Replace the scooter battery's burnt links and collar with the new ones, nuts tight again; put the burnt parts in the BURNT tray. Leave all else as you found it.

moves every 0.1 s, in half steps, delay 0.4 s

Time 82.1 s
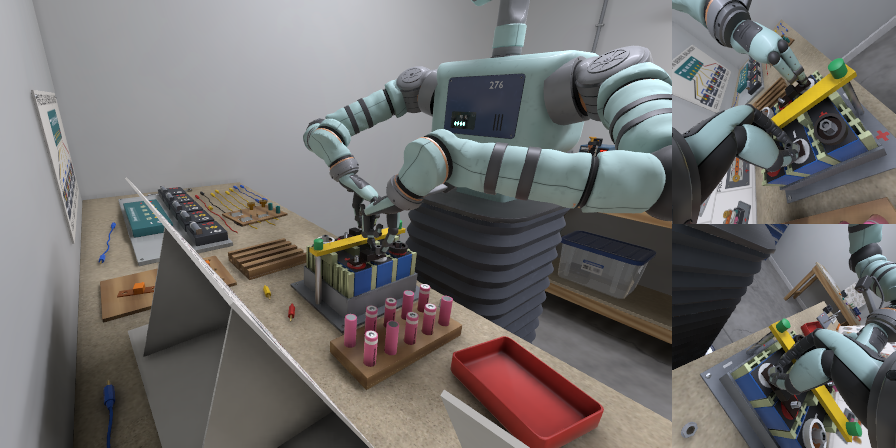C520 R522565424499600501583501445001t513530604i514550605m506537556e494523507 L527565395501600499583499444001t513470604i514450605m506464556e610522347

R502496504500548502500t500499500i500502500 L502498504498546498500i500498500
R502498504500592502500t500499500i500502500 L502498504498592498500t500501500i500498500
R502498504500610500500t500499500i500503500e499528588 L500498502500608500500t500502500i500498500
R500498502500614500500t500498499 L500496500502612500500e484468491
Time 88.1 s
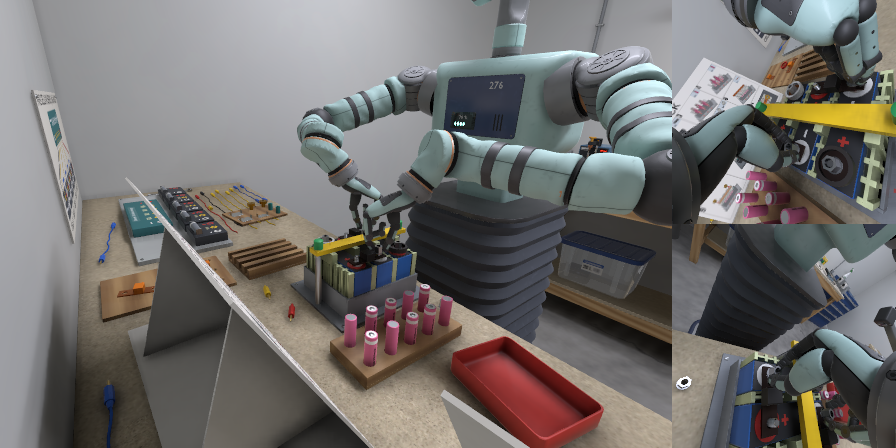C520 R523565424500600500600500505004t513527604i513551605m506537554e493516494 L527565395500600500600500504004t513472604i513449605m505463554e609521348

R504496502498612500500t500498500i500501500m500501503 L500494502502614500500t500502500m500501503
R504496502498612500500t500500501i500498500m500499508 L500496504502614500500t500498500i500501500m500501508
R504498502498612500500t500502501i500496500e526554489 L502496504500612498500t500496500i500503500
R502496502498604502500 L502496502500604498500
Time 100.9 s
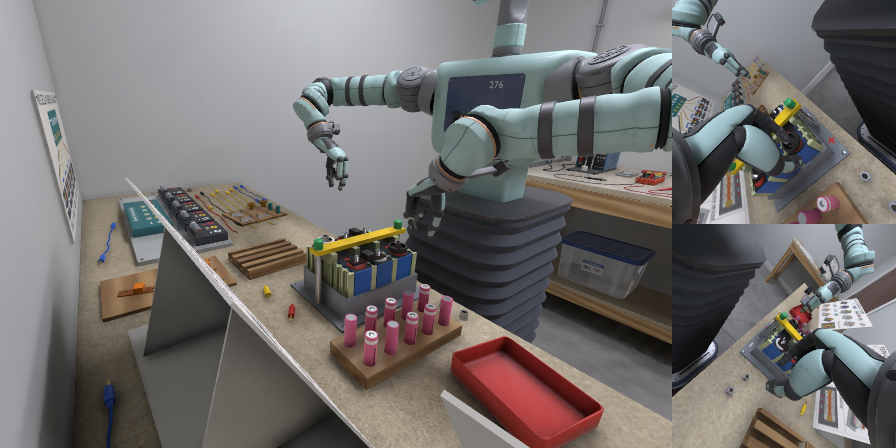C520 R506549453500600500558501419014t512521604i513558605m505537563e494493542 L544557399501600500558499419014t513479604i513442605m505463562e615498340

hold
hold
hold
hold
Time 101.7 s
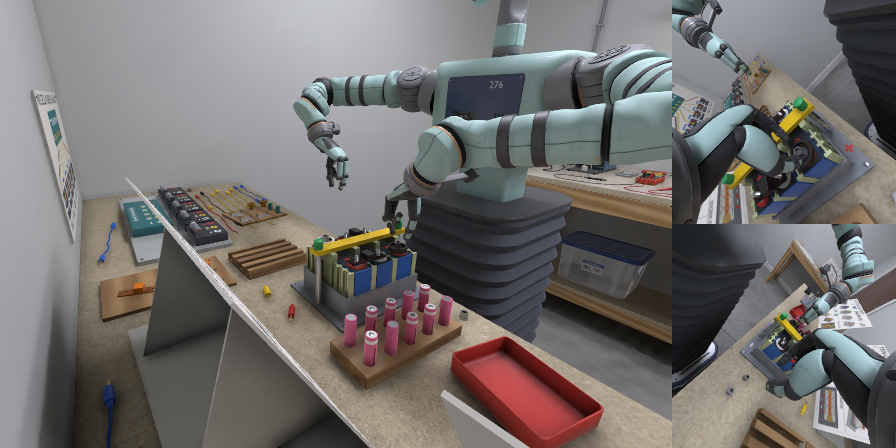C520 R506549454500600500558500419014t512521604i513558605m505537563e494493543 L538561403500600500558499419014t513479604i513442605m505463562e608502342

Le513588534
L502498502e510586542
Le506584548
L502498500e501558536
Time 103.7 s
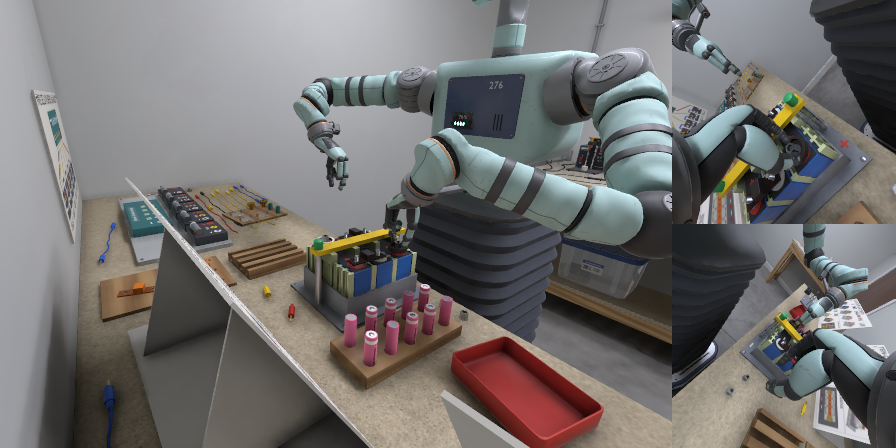C520 R506549454500600500558500419014t512521604i513558605m505537563e494493543 L538565403500600500551500414008t513475604i513445605m505463562e614537356

Lt501489496i502511496
Li502512496m500500497
hold
L502498500500498500500t501489496m500500497
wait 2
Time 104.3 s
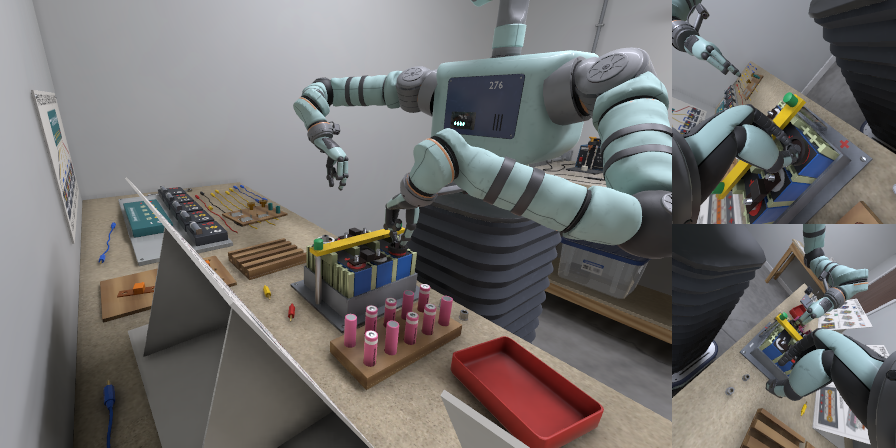C520 R506549454500600500558500419014t512521604i513558605m505537563e494493543 L538565403500600500550500414001t513470603i513450604m506463558e613537356

Lm500499498
hold
hold
L502498498
hold
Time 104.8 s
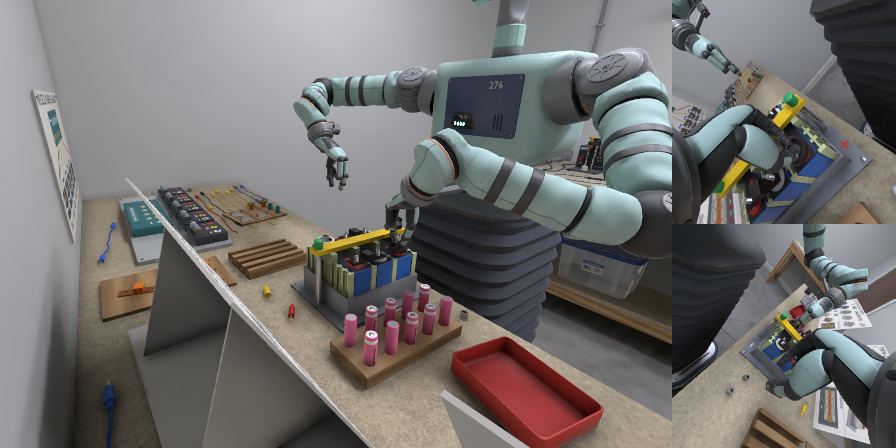C520 R506549454500600500558500419014t512521604i513558605m505537563e494493543 L538565403500600500551500414001t513470603i513450604m506463554e613537356

hold
L502500498500482500500t501486495i503515494
L502502498500462502500t501480492i504521491
L504500500498456502500t502479491i504521490
L504500500498460500500t502479491i503522490e518516509
L502500498500466500500
L502500498500470500500t505479491
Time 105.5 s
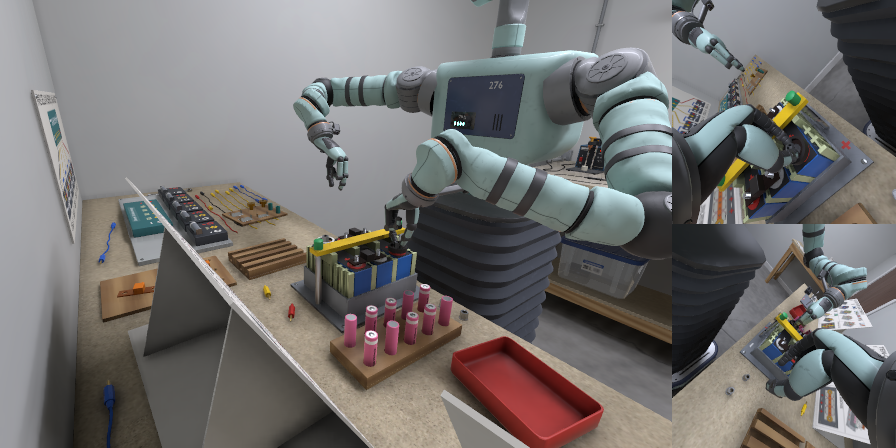C520 R506549454500600500558500419014t512521604i513558605m505537563e494493543 L538565403500600500559500420001t513470603i514450604m506462553e614538356

L502500498500476500500
L504500498500480500500
L504500498500482500500
L502500498500482500500t507479490
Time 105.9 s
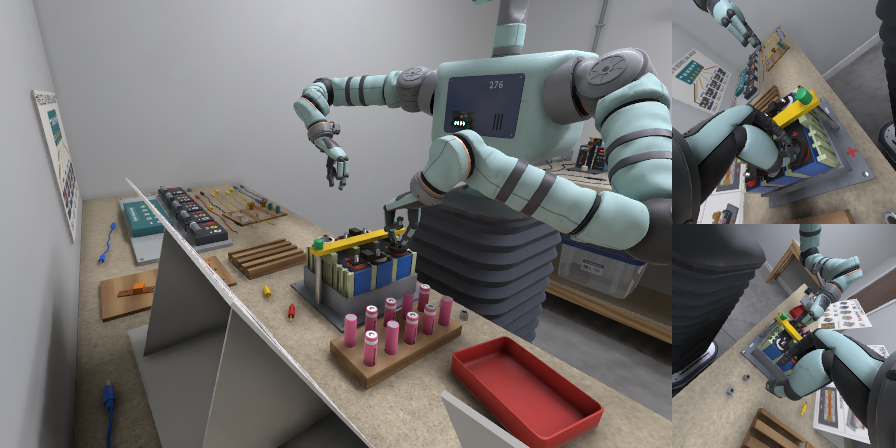C520 R506549454500600500558500419014t512521604i513558605m505537563e494493542 L538565403500600499580500440000t510470603i515451604m506462553e618540357

L502500498500482500500t508479490
L504500498500482500500
L504500498500480500500t509479491
L502500498498482500500
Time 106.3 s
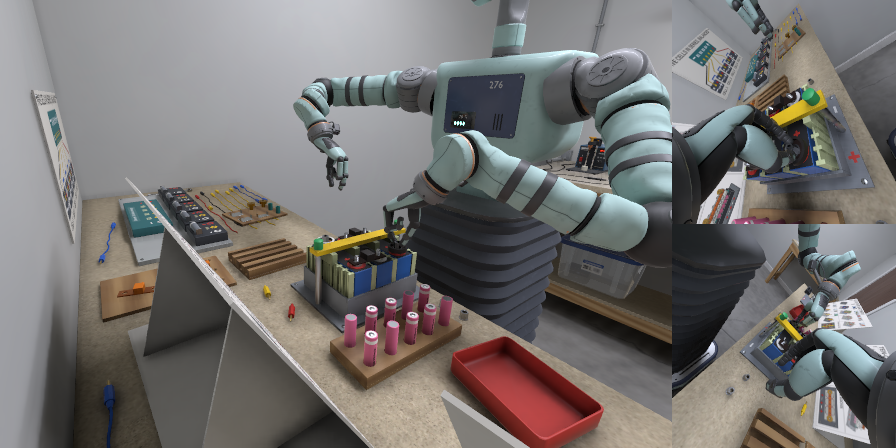C520 R506549454500600500558500419014t512521604i513558605m505537563e494493542 L538565403500600500588500453000t509469603i515451604m506462553e620542358

L502500498498490500500
Lt508478490
hold
hold
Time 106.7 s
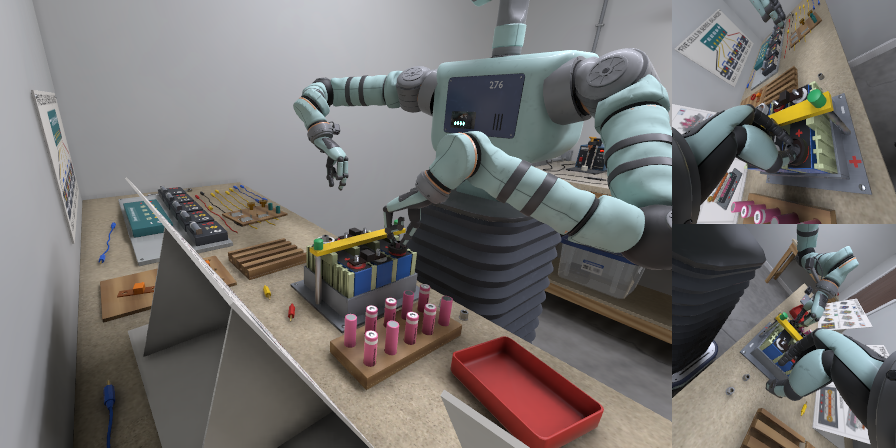C520 R506549454500600500558500419014t512521604i513558605m505537563e494493542 L538565403500600500594500466000t510470603i515451604m506462553e620543359

L504498498500476500500t506480492i502519491
L504498500500450500500t505482493i501517493e497528528
L504498500500442500500t504484494i502515494
L504498502500446500500t501488496i502511496
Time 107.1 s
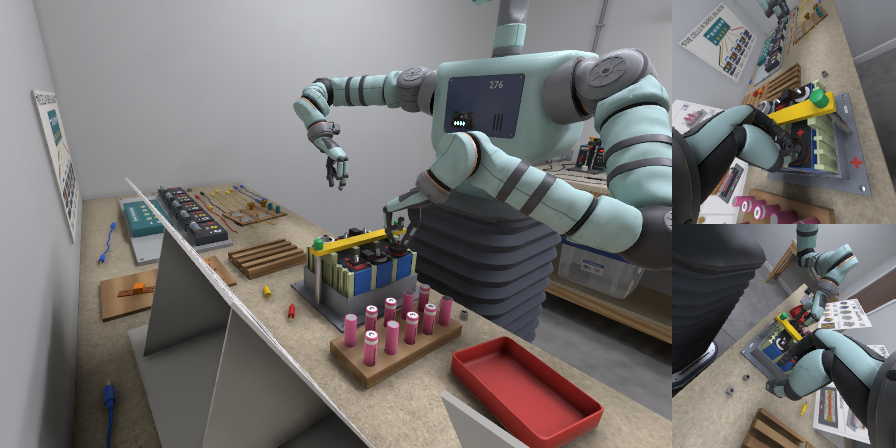C520 R506549454500600500558500419014t512521604i513558605m505537563e494493542 L538565403500600499595500469001t513470603i515451604m506462553e620544360

L502498502500468502500t499496499i500504499
L502498502500498500500t499501500i499500500
L502498500498538500500t500501500i500499500
L502496498500572500500t500502500i500499500
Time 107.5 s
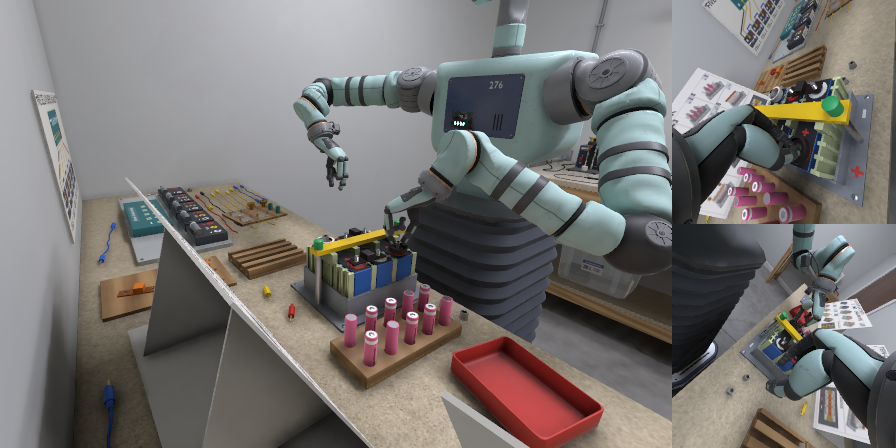C520 R506549454500600500558500419014t512521604i513558605m505537563e494493542 L538565402500600500600500503001t517470603i514450605m506462553e619548364

L502494498500586500500t500502500i500498500e506458456
L502494500500588500500i500499499
L502496502502590500500t500502499i500499499e481464473
L500496500502590500500t497499500i500499500m500501510
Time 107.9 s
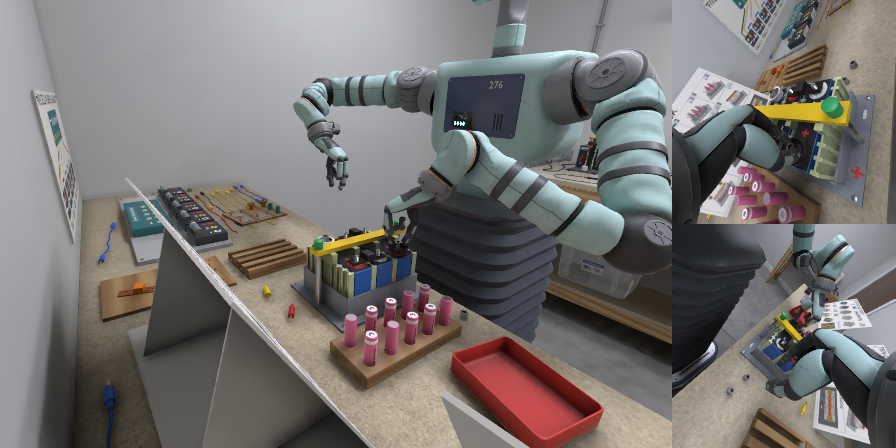C520 R506549454500600500558500419014t512521604i513558605m505537563e494493542 L538565403500600499600500499004t516472604i513449605m506462553e619548364

L500496500502590500500t497498501i500497501e456472492
L502496502500582500500t497498501i500497501
L502496502500548500500t499497501
L502498500t500499500i500502500
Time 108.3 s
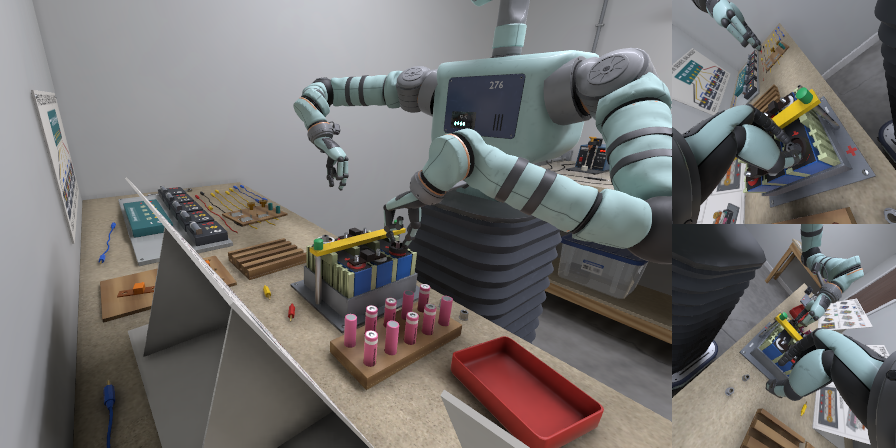C520 R506549454500600500558500419014t512521604i513558605m505537563e494493542 L538565403500600499572499431007t516474603i513447604m506462553e618539356

L504498500500502500500t500492497i501509498m500500498
L504498500500496500500t501487495i502514496m500500497
L502498500500464500500t501485494i502514495
L502498502500428500500i502513495m500500497e542522502
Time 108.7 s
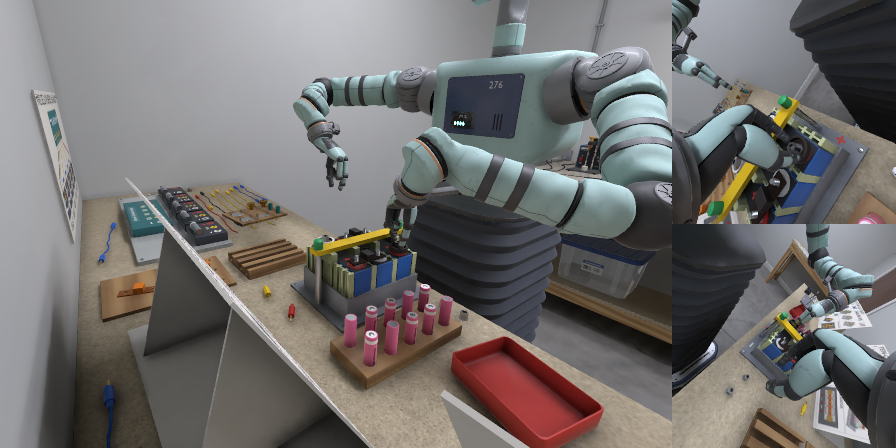C520 R506549454500600500558500419014t512521604i513558605m505537563e494493543 L538565403500600499533499405006t513473605i513444605m506463563e610534355

L504496502500412502500
L504496502500410502500t502486495m500500497e536528513
L502498502500412502500
L502496500500410502500m500500497e509536528
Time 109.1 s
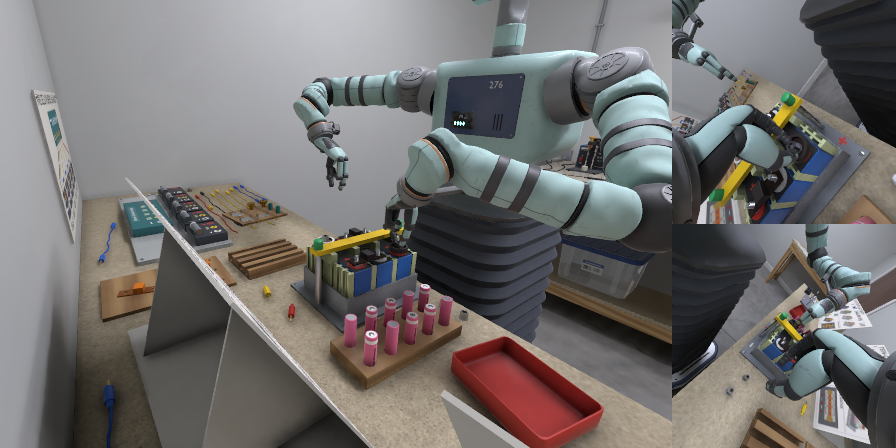C520 R506549454500600500558500419014t512521604i513558605m505537563e494493543 L538565402501600499550499413001t513470604i514449604m506463560e611534355

L502496500500410500500
L500496500500418500500t504490497i501509498
L500496500498450502500t501496499i500503499m500500501
L502496502498492502500t500501500i500499500
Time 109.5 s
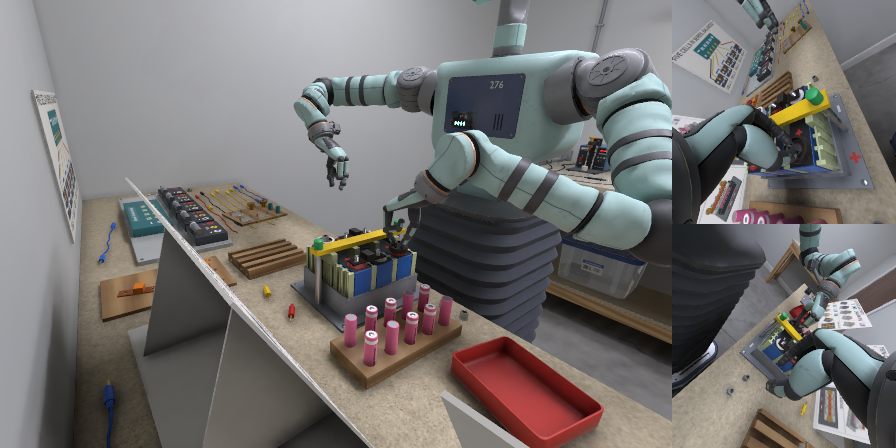C520 R506549454500600500558500419014t512521604i513558605m505537563e494493543 L538565402500600499593500464001t511469603i514449604m506463557e619540357

L502498502500546500500i500498500e511480478
L502498500500590498500t501500500i500498500
L502496498500608500500e502448452
L500496498500612500500
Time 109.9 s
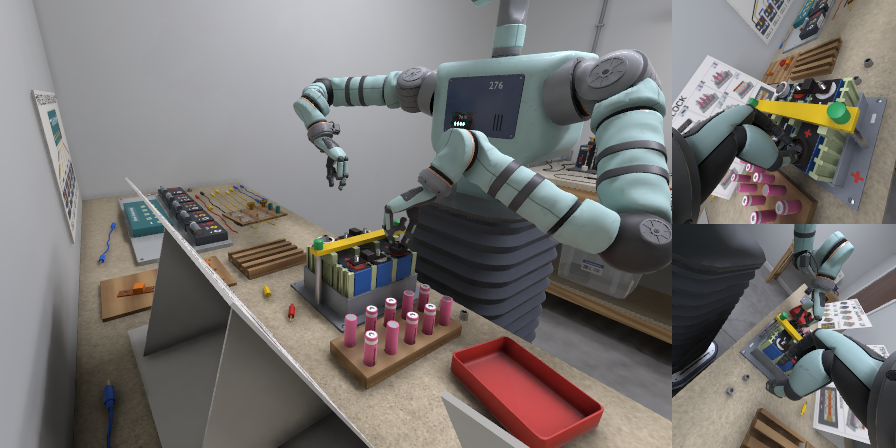C520 R506549454500600500558500419014t512521604i513558605m505537563e494494542 L538565403500600500599500511002t511471604i514449604m506463556e617547364

L500496500500612500500t500499499e463460479
L500494500502612500500
L502494502502612500500e430470503
L502496502502612498500t501500501i498499501m499500506
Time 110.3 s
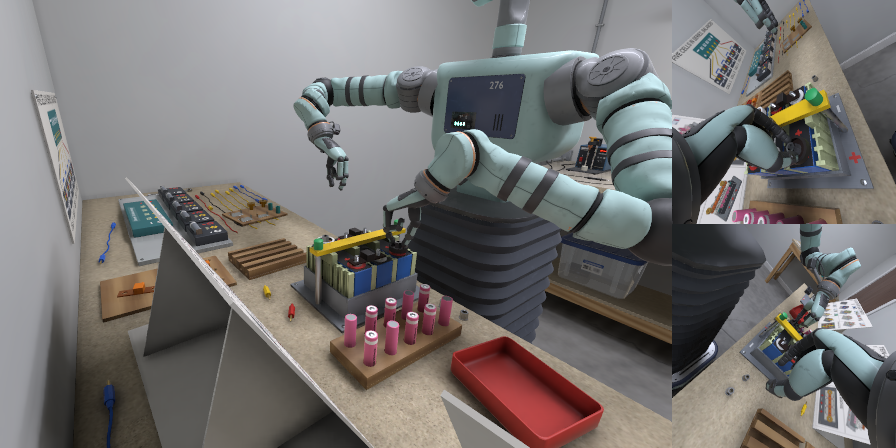C520 R506549454500600500558500419014t512521604i513558605m505537563e494494542 L538565403500600499585499447005t511472604i514446604m506463556e619540356

L502496502500612498500t502503501i499497501
L500496502500602500500t502497499i500503499m500500504
L502498502500562500500t502488497i502511497m500500499
Lt501484495i502515495m500500497
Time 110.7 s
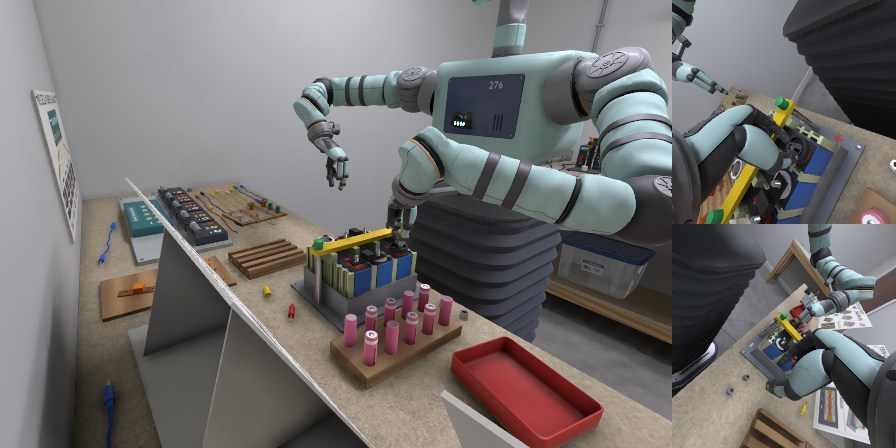C520 R506549454500600500558500419014t512521604i513558605m505537563e494493543 L538565403500600499516499401004t511472603i514446604m506463556e608532354

L504498500500502500500
L504498500500494500500t501486495m500500497
L504498500500454500500e534522493
L504498500500410500500m500500497
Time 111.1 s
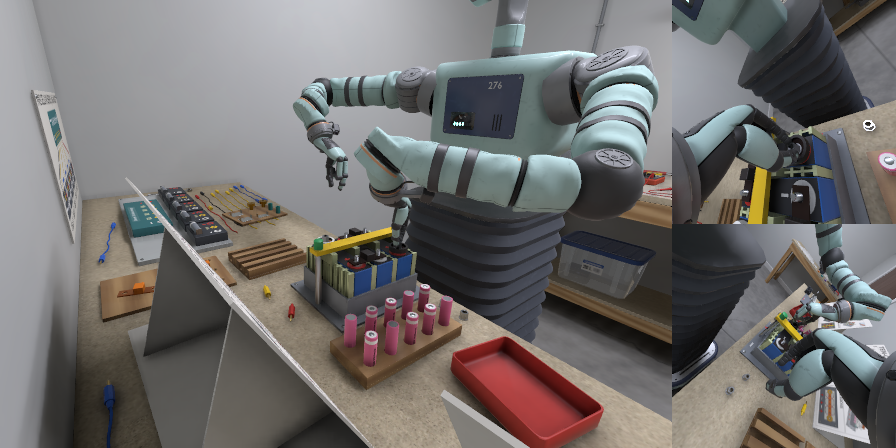C520 R506549454500600500558500419014t512521604i513558605m505537563e494493543 L537565403500600500457500410001t513470604i514449604m505463561e593525357

L504498500500392500500t503486495
L504498500500390500500e582536487
L502498500500388502500m500500498
L502498500500388502500e562530502
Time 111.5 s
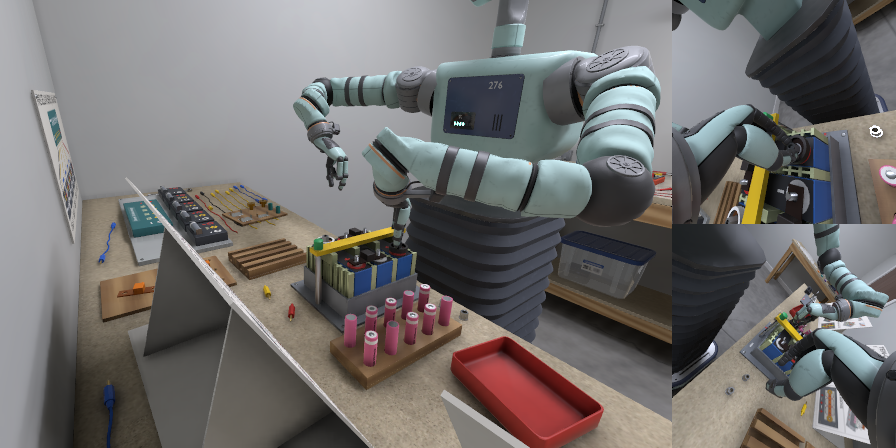C520 R506549454500600500558500419014t512521604i513558605m505537563e494493543 L538565403500600499481499402001t512470604i514449604m505463557e596526357

L502498500500390502500e547534514
L502498500500388502500m500499498
L502498500500388502500e501546538
L502498500500396502500t502490496i501508497
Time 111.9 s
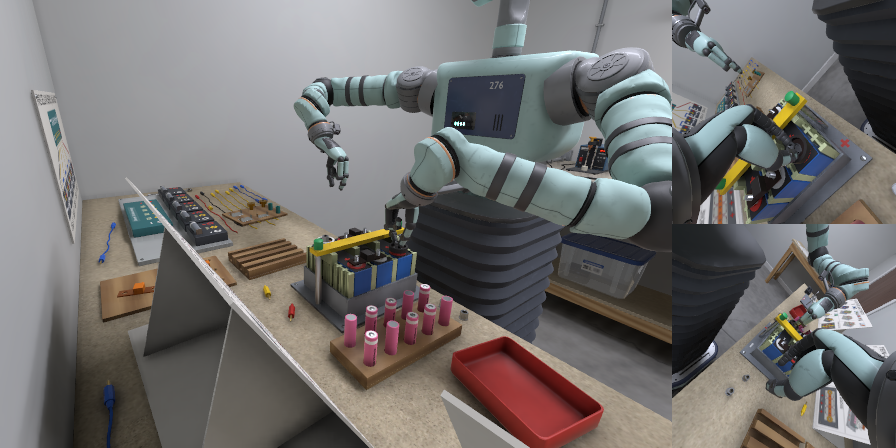C520 R506549454500600500558500419014t512521604i513558605m505537563e494493543 L538565403501600499562499421001t512470604i514449604m505463555e613533353

L500498500500438502500t500496499i500503499m500501501
L500498500498488500500t500501500i500499500m500501501
L502500500498546498500t500501500i500498500
L502500500498590498500i500498500e514454455
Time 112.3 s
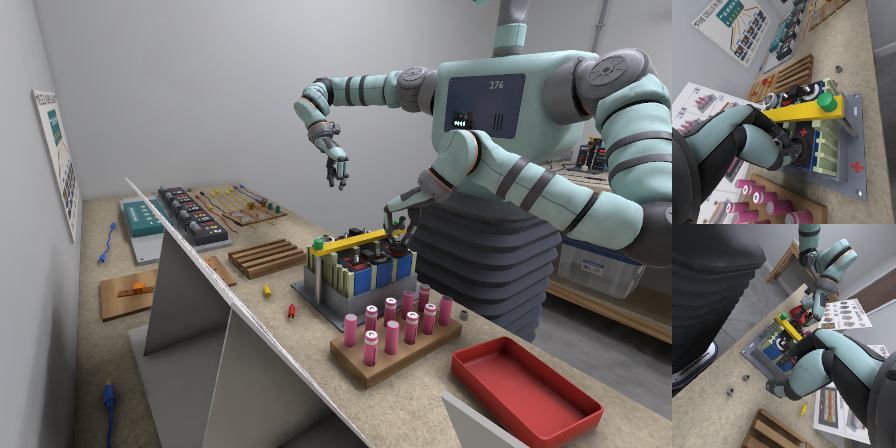C520 R506549454500600500558500419014t512521604i513558605m505537563e494493542 L538565403500600500600500494001t513470604i514449604m505462553e619542358

L502496498500608500500
L502494498500612500500e485454469
L500496500500612500500
L500496502502612500500e444468494
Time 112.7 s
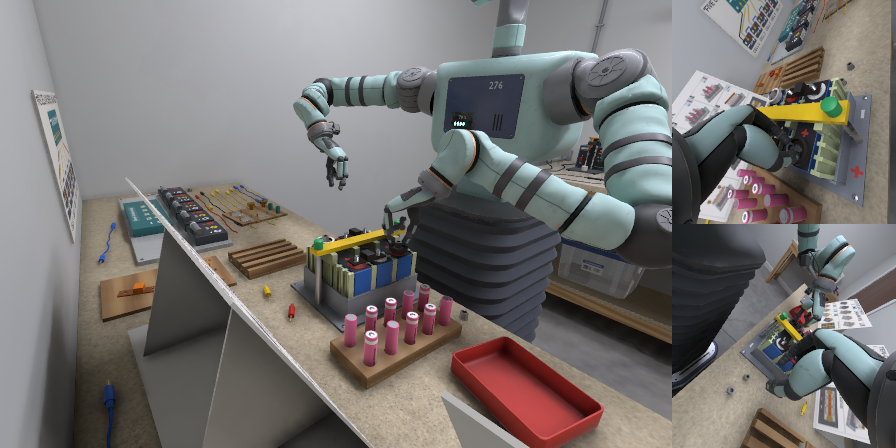C520 R506549454500600500558500419014t512521604i513558605m505537563e494494542 L538565403500600499599500486004t512472604i513448604m505463554e618543359

L500496502502612498500
L502496502500612498500t500499500i499499501m500500509e416470515
L502496502500612500500t500501500i500504501
L502496502502606500500t500498500i500500501
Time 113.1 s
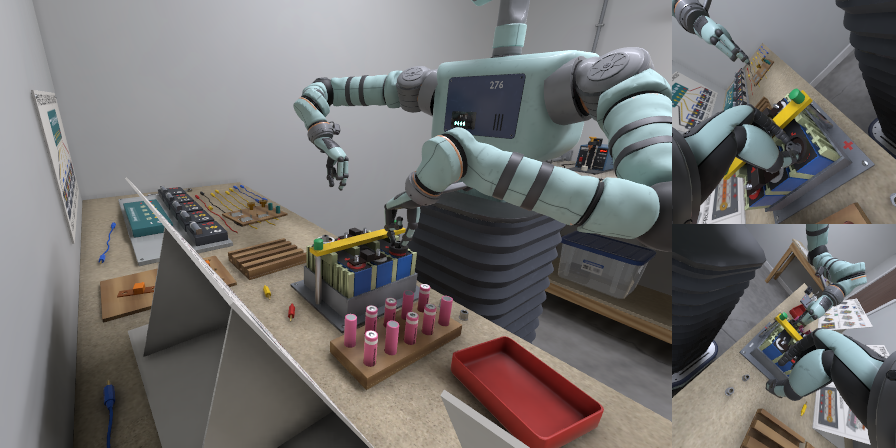C520 R506549453500600500558500419014t512521604i513558605m505537563e494493542 L538565402500600498556499417004t512472604i513446604m505463554e615533352

L502496502500566498500t501492498i501506498m500499501
Lt502486496i502510496m500500497
L504498500500504500500t502483494i502513495
Lm500500497
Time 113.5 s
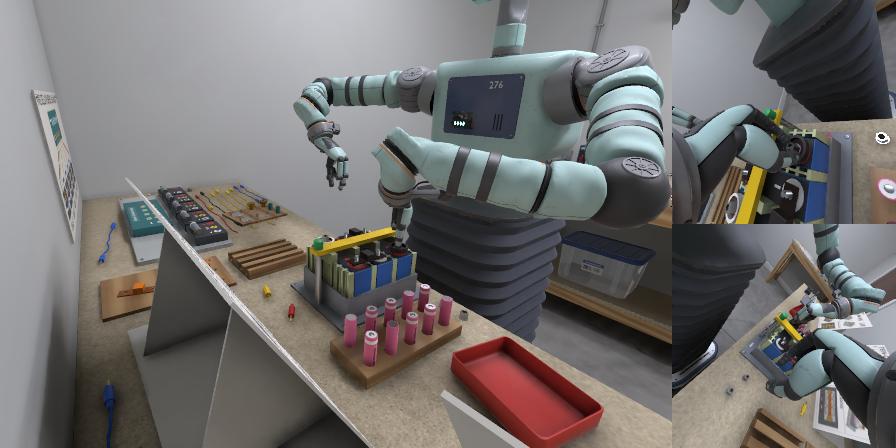C520 R506549454500600500558500419014t512521604i513558605m505537563e494493543 L538565403499600500475499403004t512472604i513447605m505464561e599527355

L504496500m500500497
L504496500498492500500
L504496500498452500500m500500497
L506496500500410500500e571534477
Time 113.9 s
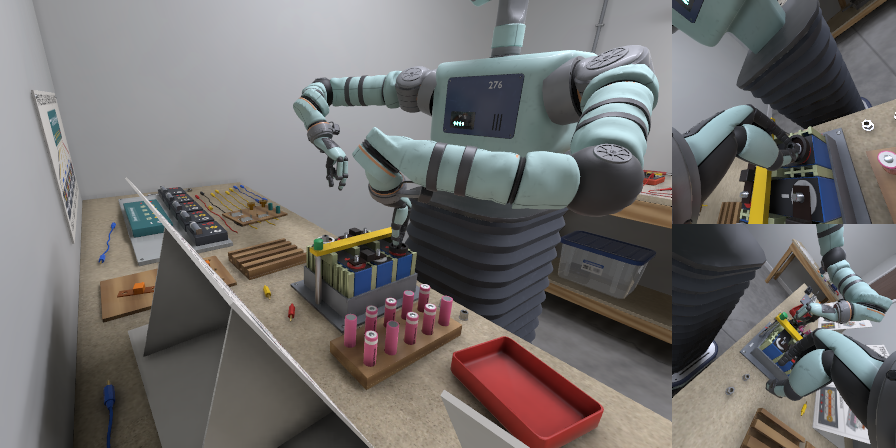C520 R506549454500600500558500419014t512521604i513558605m505537563e494493543 L538565403500600500456500410001t513469604i514449604m505463559e592523357

L506496500500392502500
L504496498500388502500m500500498
L504496500500388502500e576528491
L502498500500388502500
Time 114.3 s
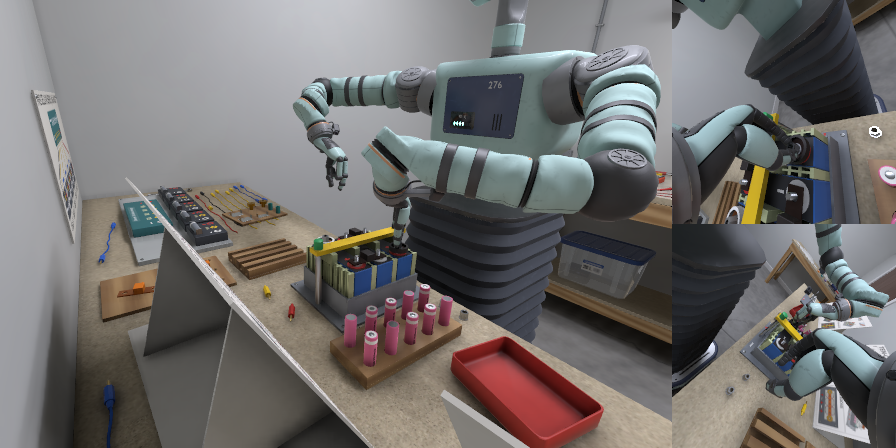C520 R506549454500600500558500419014t512521604i513558605m505537563e494493543 L538565403500600499481499402001t512469604i513449604m505463556e595524356

L502498500500390502500t503487495m500499499e544532510
L502498500500390502500
L502498500500388502500e501548536
L502496500500396502500t502490497i502510497
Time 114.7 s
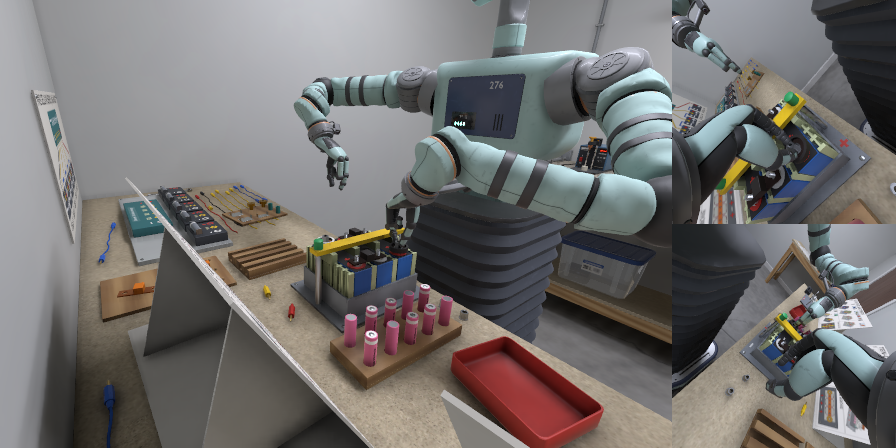C520 R506549454500600500558500419014t512521604i513558605m505537563e494493543 L538565403501600499562498421000t512468603i513448604m506463554e613531352

L500496500500436502500t500496499i500503499
L500496500498488502500t499500500i500499500
L502498500498546500500t500501500
L502498500500590498500t500501499i500498500e516454457
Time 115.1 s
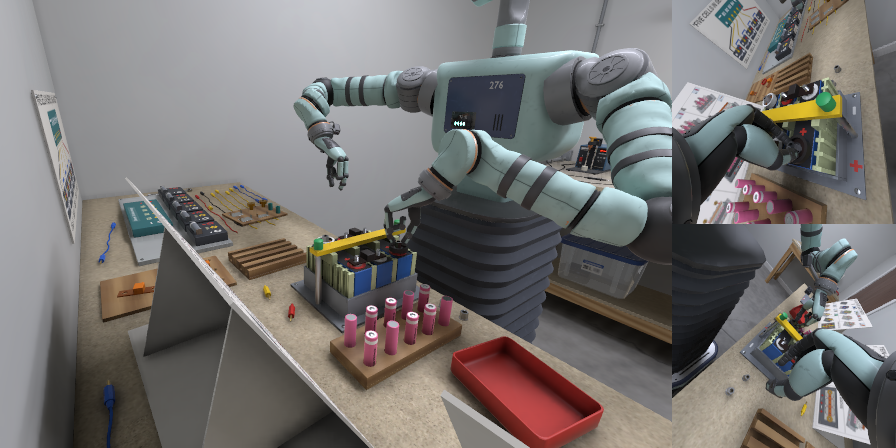C520 R506549454500600500558500419014t512521604i513558605m505537563e494493542 L538565403501600500600499493001t513469604i513448604m506462553e619539356

L502498498500608498500i500498500
L502496498502612500500
L500496500502614500500e465464483
L500496502502614500500
